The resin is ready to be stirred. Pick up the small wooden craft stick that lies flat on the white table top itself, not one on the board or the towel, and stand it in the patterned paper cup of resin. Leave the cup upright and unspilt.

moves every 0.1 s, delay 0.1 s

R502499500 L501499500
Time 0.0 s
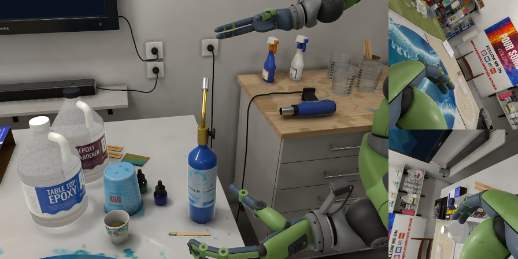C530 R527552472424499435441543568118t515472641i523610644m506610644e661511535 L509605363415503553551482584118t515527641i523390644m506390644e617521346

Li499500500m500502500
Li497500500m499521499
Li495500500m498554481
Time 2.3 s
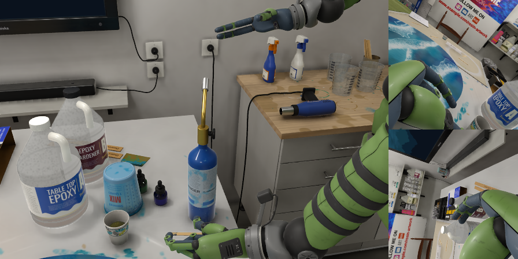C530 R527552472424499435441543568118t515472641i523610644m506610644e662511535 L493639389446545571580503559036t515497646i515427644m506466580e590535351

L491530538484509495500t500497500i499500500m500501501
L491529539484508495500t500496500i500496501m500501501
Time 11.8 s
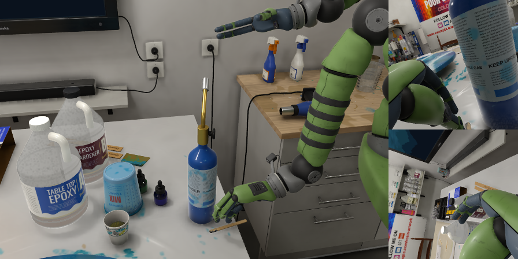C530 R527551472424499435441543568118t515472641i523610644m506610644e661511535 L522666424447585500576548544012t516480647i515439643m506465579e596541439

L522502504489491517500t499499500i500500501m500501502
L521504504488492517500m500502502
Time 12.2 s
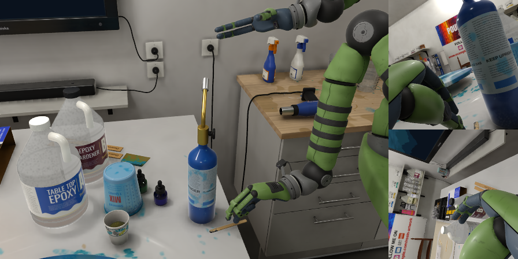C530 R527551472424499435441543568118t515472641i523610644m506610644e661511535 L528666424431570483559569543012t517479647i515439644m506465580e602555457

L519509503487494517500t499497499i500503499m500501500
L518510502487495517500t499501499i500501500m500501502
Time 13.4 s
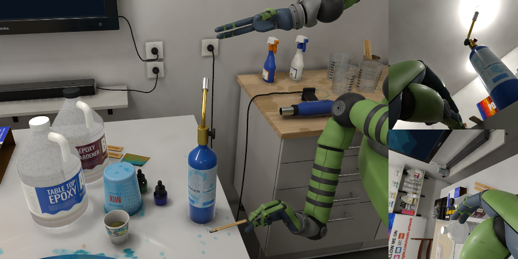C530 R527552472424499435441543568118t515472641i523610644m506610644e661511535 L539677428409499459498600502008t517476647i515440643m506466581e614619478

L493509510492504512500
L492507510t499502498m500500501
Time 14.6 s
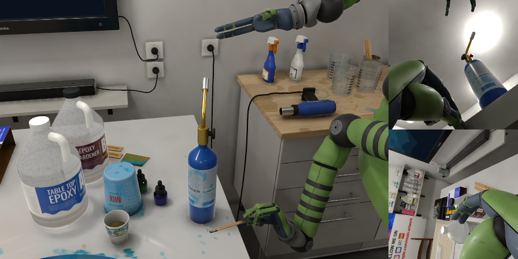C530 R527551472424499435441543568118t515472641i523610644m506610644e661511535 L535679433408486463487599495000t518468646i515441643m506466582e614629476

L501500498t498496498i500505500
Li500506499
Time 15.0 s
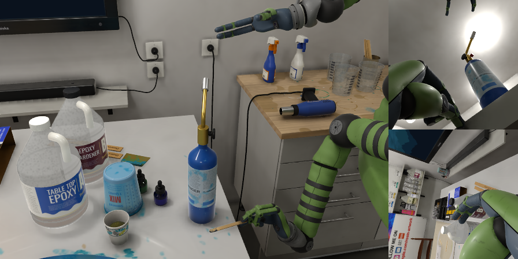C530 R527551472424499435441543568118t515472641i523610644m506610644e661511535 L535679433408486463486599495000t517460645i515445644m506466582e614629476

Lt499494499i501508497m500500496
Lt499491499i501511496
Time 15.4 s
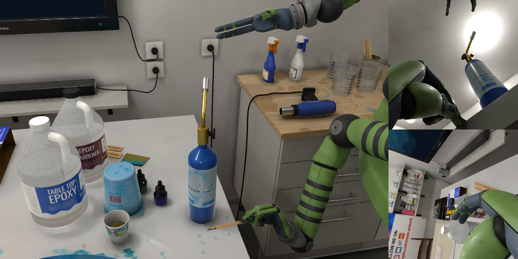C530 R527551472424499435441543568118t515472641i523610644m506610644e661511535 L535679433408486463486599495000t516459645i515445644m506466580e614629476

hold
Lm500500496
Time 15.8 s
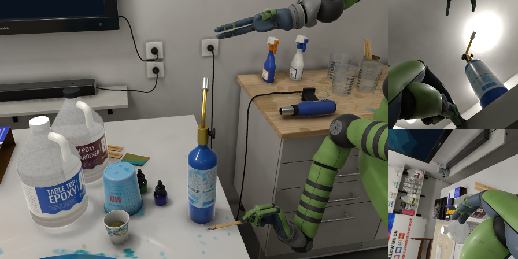C530 R527551472424499435441543568118t515472641i523610644m506610644e661511535 L535679433408486463486599495000t516458645i515445644m506466577e614629476

hold
hold
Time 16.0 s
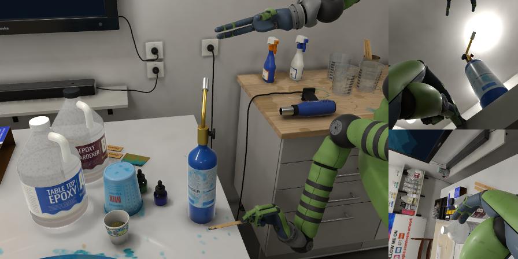C530 R527551472424499435441543568118t515472641i523610644m506610644e661511535 L535679433408486463486599495000t516458645i515445644m507466576e614630476

Lm500500496
hold
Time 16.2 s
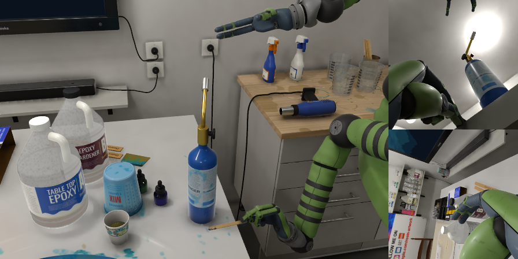C530 R527551472424499435441543568118t515472641i523610644m506610644e661511535 L535679433408486463486599495000t517458645i515445644m507466576e614630476

hold
L501494498
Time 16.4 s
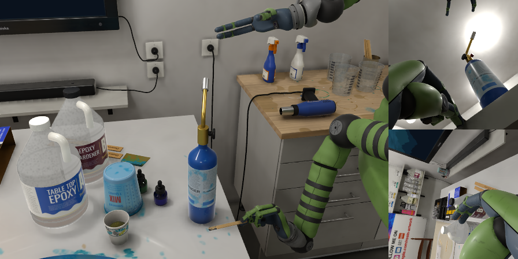C530 R527551472424499435441543568118t515472641i523610644m506610644e661511535 L535679433408485463486599495000t517458645i515445644m507466575e614629476

L500488497499500499500m500500496
L499480494497500496500
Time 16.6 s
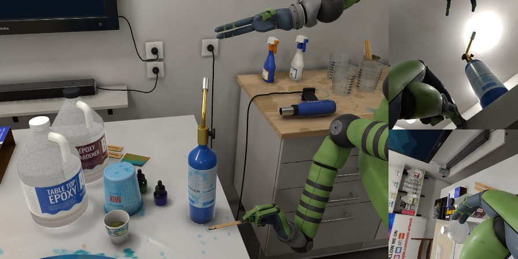C530 R527552472424499435441543568118t515472641i523610644m506610644e661511535 L535678432408486463486599495000t517458645i515445644m507466575e614628476

L497475490495499491500
L493471481492498487500m500500496e502465507
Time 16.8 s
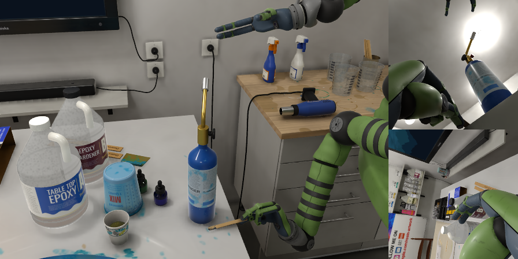C530 R527552472424499435441543568118t515472641i523610644m506610644e661511535 L534675431408487463489599493000t517458645i515446644m506466573e614623478

L488470472491498484500
L483470463490500483500
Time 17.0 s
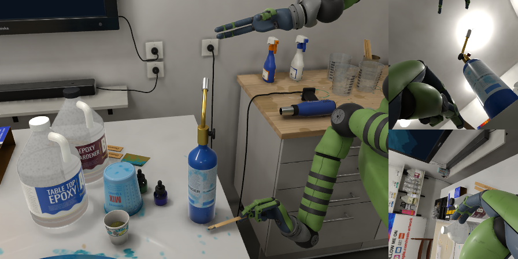C530 R527552472424499435441543568118t515472641i523610644m506610644e661511535 L533670428408494462498599488000t517458645i515446644m506466572e614617479

L479471458490501483500m501500496
L474472456491502484500
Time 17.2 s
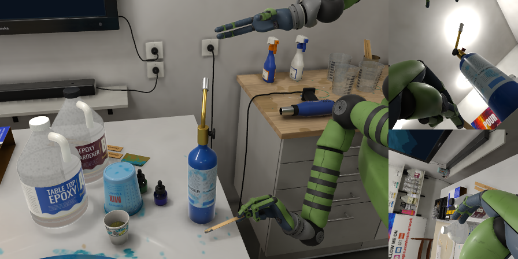C530 R527551472424499435441543568118t515472641i523610644m506610644e661511535 L529665421407502463509598481000t517458645i515446644m506466572e612611478

L470472458491503484500
L466472461492504484500
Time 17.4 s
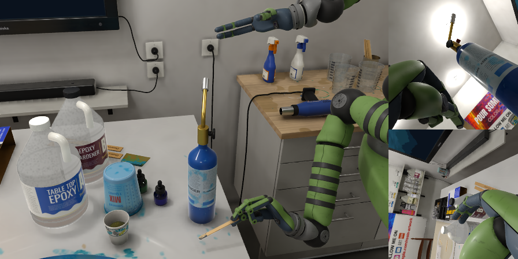C530 R527551472424499435441543568118t515472641i523610644m506610644e661511535 L524660413407509464519595475000t517458645i515446644m507467571e609607477

L463471464492505484500
L460470470493506484500
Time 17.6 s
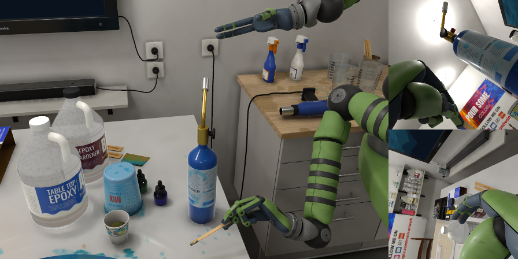C530 R527551472424499435441543568118t515472641i523610644m506610644e662511535 L518656407408517465528591470000t517458645i515446644m507467571e605604475

L458469477493507484500
L455469486493508484500
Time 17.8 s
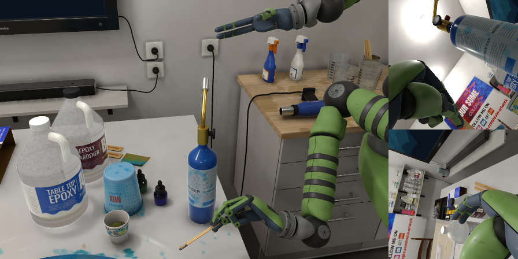C530 R527551472424499435441543568118t515472641i523610644m506610644e662511535 L510651401409525468536586464000t517458645i515446644m507467571e601599473

L454469494493509484500
L453469503494510485500e487469487
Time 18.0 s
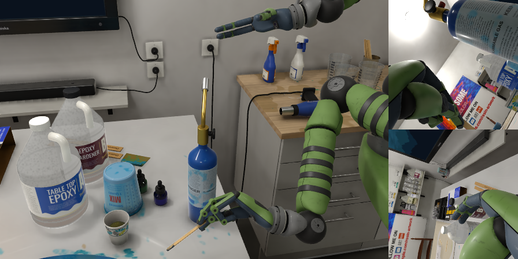C530 R527551472424499435441543568118t515472641i523610644m506610644e662511535 L502646399410533471543580459000t517458645i515446644m507467571e598594470

L453469510495511485500e489468486
L454471516495512485500e490466485
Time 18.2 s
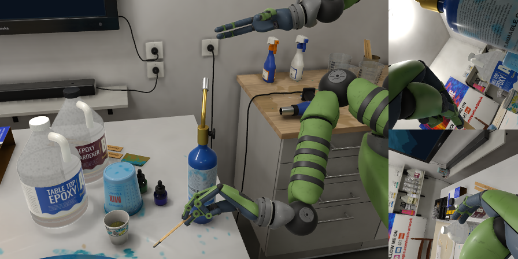C530 R527551472424499435441543568118t515472641i523610644m506610644e662511535 L493641400412541475548574453000t517458645i515446644m507467571e596588468

L455473520496512484500e489464482
L457476523496512484500e490464481
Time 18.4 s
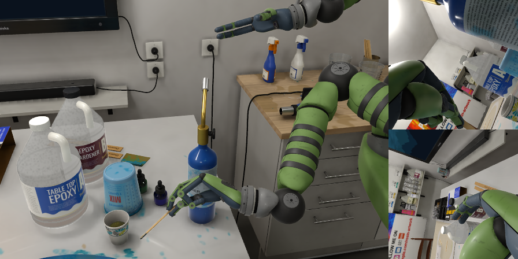C530 R527552472424499435441543568118t515472641i523610644m506610644e662511535 L485637403415548480551568447000t517458645i515446644m507467571e594581464

L459478525496513484500e488469479
L462481524496513484500
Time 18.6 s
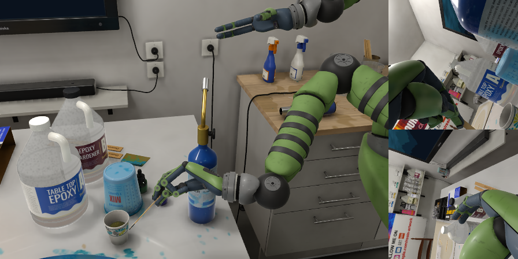C530 R527551472424499435441543568118t515472641i523610644m506610644e662511535 L477633408419557485554561442000t517458645i515446644m507467571e592575461

L465484522497514484500
L470489518497514485500
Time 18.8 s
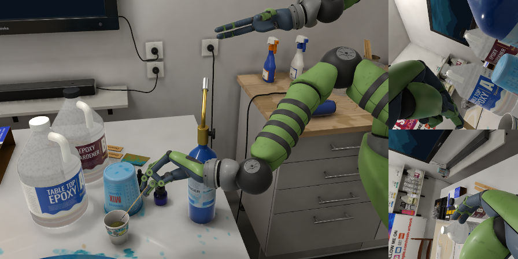C530 R527552472424499435441543568118t515472641i523610644m506610644e662511535 L470630413424564490554554436000t517458645i515446644m507467571e589570456

L475494514498514485500e478486470
L483498509498512487500
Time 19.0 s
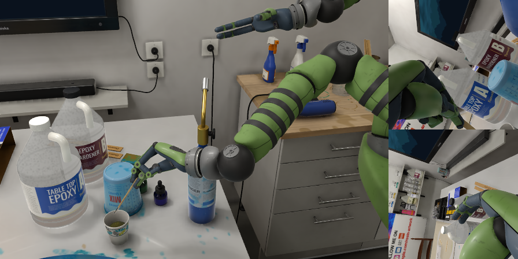C530 R527551472424499435441543568118t515472641i523610644m506610644e662511535 L464629417430571495553548430000t517458645i515446644m507467571e585567451

L490500505499510489500
L496501501499508492500
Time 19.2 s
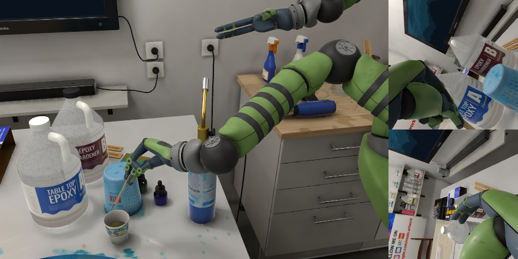C530 R527552472424499435441543568118t515472641i523610644m506610644e662512535 L461629419436577499552542426000t517458645i515446644m507467571e582566447

L499501500500505495500
L500501499500503497500
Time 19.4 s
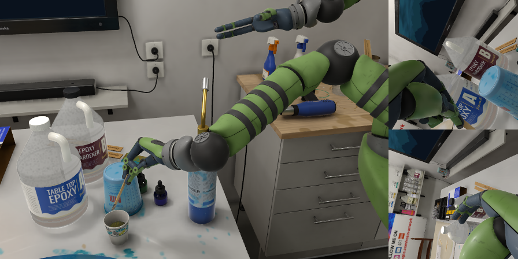C530 R527551472424499435441543568118t515472641i523610644m506610644e662512535 L461630419440580501550539423000t517458645i515446644m507467571e580566444

hold
hold
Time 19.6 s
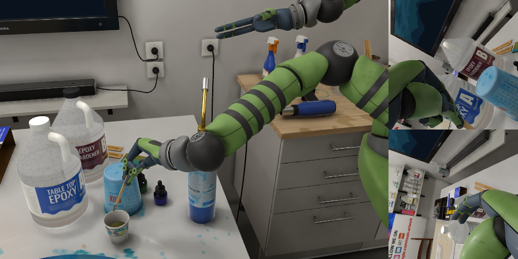C530 R527551472424499435441543568118t515472641i523610644m506610644e662512535 L461630419441581502550538422000t517458645i515446644m507467571e580566444

hold
hold
L501502499501498499500
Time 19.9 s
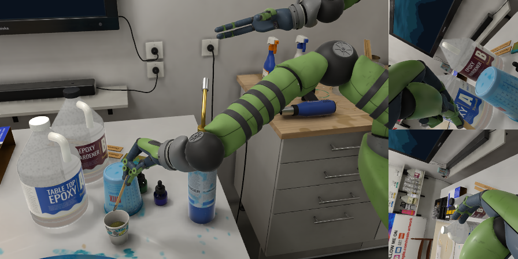C530 R527551472424499435441543568118t515472641i523610644m506610644e662512535 L461630419441581502550538422000t517458645i515446644m507467571e580566443

L501507498501496498500
L500516498501496497500
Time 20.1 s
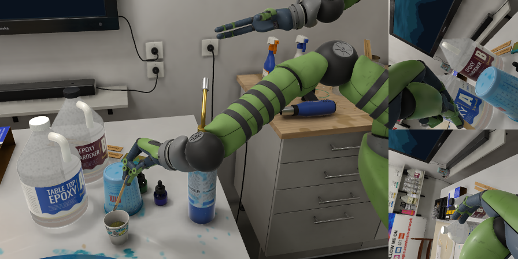C530 R527551472424499435441543568118t515472641i523610644m506610644e662512535 L461631419442581502551538423000t517458645i515446644m507467571e580566444

L499524498501496498500e494514503
L498530498e491519502
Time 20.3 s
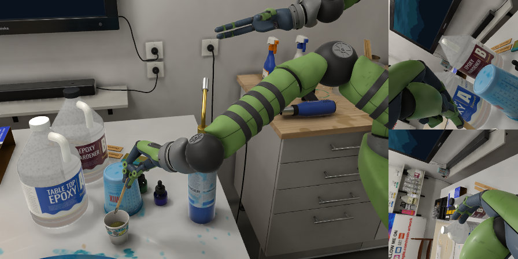C530 R527551472424499435441543568118t515472641i523610644m506610644e662512535 L461634419444583501554538425000t517458645i515446644m507467571e579568444

L497532498500498499500e491521502
L498530498e491518499
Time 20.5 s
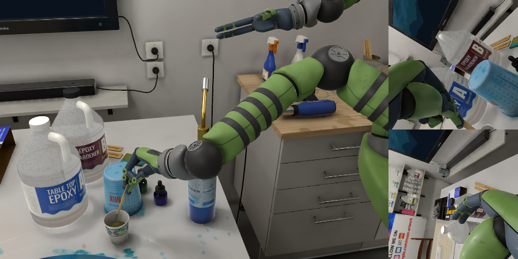C530 R527551472424499435441543568118t515472641i523610644m506610644e662511535 L460640418444583501555538426000t517458645i515446644m507467571e577571444

L498526499e492517499
L499520499e493514499
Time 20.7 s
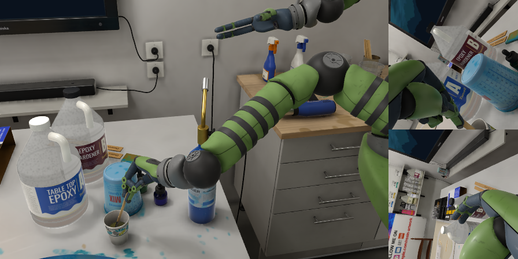C530 R527552472424499435441543568118t515472641i523610644m506610644e662511535 L459647418445583500556537426000t517458645i515446644m507467571e576574444

L500516499e494512499
L500511499
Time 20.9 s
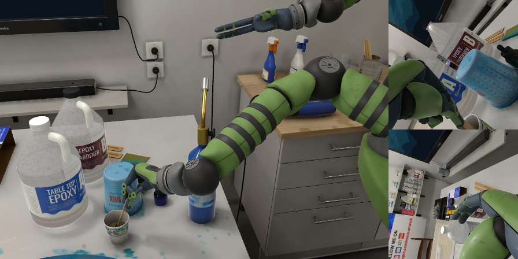C530 R527551472424499435441543568118t515472641i523610644m506610644e662511535 L459649418445583500556537426000t517458645i515446644m507467571e575576444

L500507499
hold
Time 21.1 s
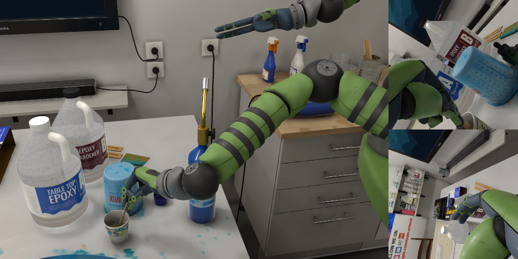C530 R527552472424499435441543568118t515472641i523610644m506610644e662511535 L459652418445583500556537426000t517458645i515446644m507467571e575577444

hold
hold
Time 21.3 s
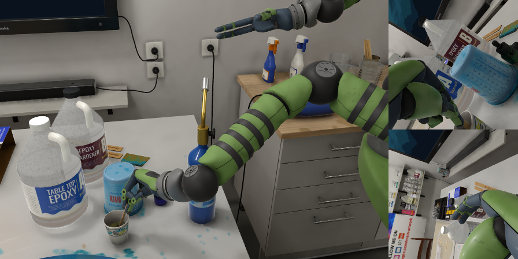C530 R527552472424499435441543568118t515472641i523610644m506610644e662511535 L459652418445583500556537426000t517458645i515446644m507467571e574578444

hold
hold
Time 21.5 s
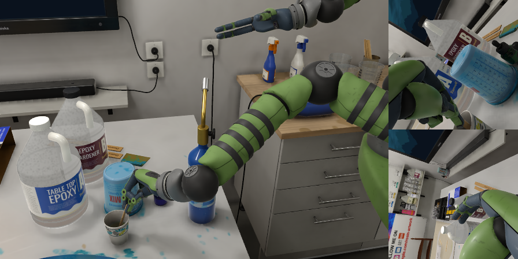C530 R527551472424499435441543568118t515472641i523610644m506610644e662511535 L459652418445583500556537426000t517458645i515446644m507467571e574578444

Lt499496499i500505498m500500498
Lt500499500i500501500m500500499
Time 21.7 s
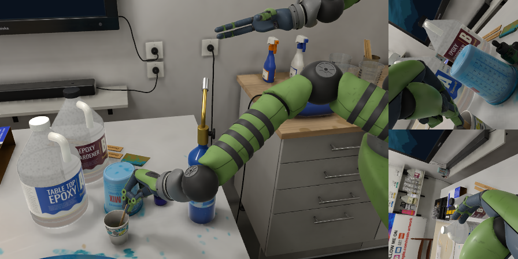C530 R527551472424499435441543568118t515472641i523610644m506610644e662511535 L459652418445583500556537426000t517458645i515446644m507467571e574578444

Lt500501500i500499500m500500499
Lt500502501i500498500m500500499
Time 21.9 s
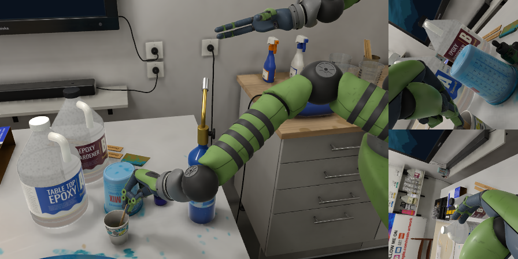C530 R527551472424499435441543568118t515472641i523610644m506610644e662511535 L459652418445583500556537426000t517459645i515445644m507467571e574578444

Lt500502501i501498500m500500499
Lt499503501i500498500
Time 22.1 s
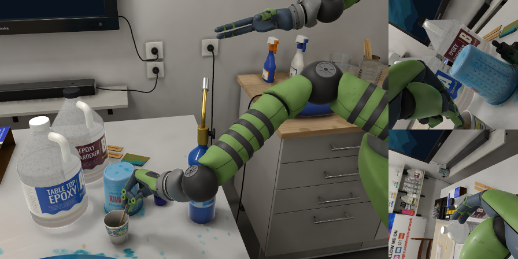C530 R527551472424499435441543568118t515472641i523610644m506610644e662511535 L459652418445583500556537426000t517460645i515443644m506467571e574578444

Lt498512501i500494500m500500503
Lt498514501i500496500m500499505
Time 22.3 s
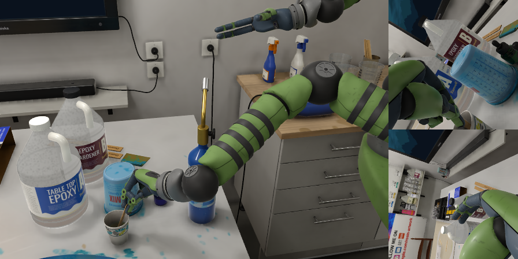C530 R527551472424499435441543568118t515472641i523610644m506610644e662511535 L459652418445583500556537426000t517461646i515442644m506467571e574578444

Li500498500m500500505
Li500502499m500499505
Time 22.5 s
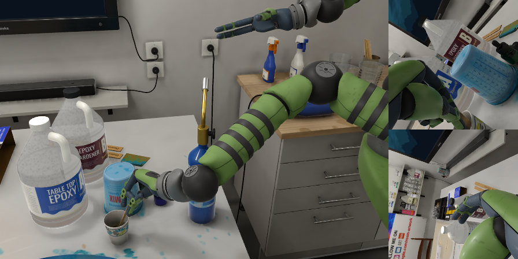C530 R527551472424499435441543568118t515472641i523610644m506610644e662511535 L459652418445583500556537426001t517469646i515438644m506468575e574578444

L502497499t498509500i500498499m500498505
L503495499t498514500i500492500
